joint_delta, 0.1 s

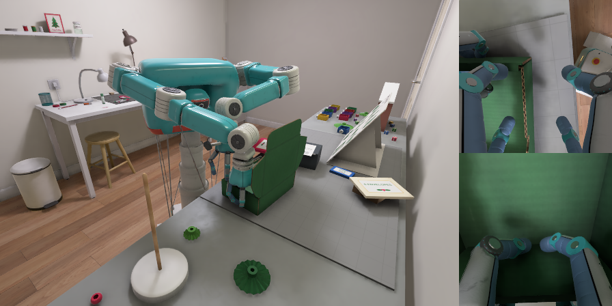R joints 89 -3 -82 17 -85 79 -118, 578 -2 24, 1 1 -100, 90 -43 0, 13, tips 0 -16 121, 16 0 122, 0 11 120, -11 0 120. L joints 93 25 -86 88 -96 72 -33, 473 -2 74, 16 -7 -98, -43 -90 -1, 78, tips 0 46 123, 47 0 123, 0 -45 123, -46 0 123. Torso joints 385. Base. Camera 1085 -282 464, -82 38 -43, 42 91 2

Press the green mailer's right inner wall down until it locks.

R501504501506502504502498 L491485495470520509476501t500500500i496500503m500500500r500500500 B500500500
